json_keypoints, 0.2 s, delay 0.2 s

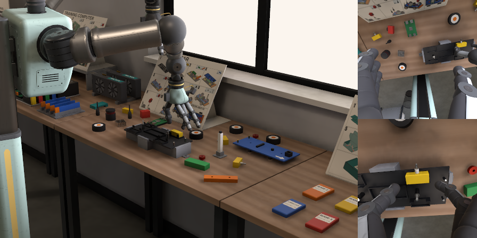R 531 -142 883, 1 0 -100, 25 -97 0, 62, tips 0 -41 145, 23 101 130, 0 39 147, -23 101 130. L 551 101 1133, 0 0 -100, 0 -100 0, 126, tips 0 76 145, 23 -74 147, 0 -74 147, -23 -74 147. Base. Camera -439 -1987 1623, 44 83 -33, 88 -47 0
{"right": {"points": [529.7, -142.5, 1002.7, 520.5, -102.2, 882.7, 540.8, -181.8, 882.6], "thumb": [0.0, -40.9, 144.9], "index": [23.0, 100.7, 130.4], "middle": [0.0, 39.0, 146.8], "ring": [-23.0, 100.7, 130.4]}, "left": {"points": [550.9, 100.5, 1253.0, 550.5, 27.7, 1132.8, 550.5, 173.8, 1133.1], "thumb": [0.0, 75.7, 144.9], "index": [23.0, -74.0, 146.6], "middle": [0.0, -74.0, 146.6], "ring": [-23.0, -74.0, 146.6]}, "base": [0.0, 0.0, 0.000]}

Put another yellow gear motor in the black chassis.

{"right": {"points": [530.8, -146.9, 1006.9, 521.8, -105.6, 887.0, 541.2, -187.3, 886.8], "thumb": [0.0, -42.4, 144.7], "index": [23.0, 102.3, 129.2], "middle": [0.0, 40.6, 146.8], "ring": [-23.0, 102.3, 129.2]}, "left": {"points": [550.7, 100.4, 1252.9, 550.5, 27.6, 1132.8, 550.5, 173.7, 1133.0]}}
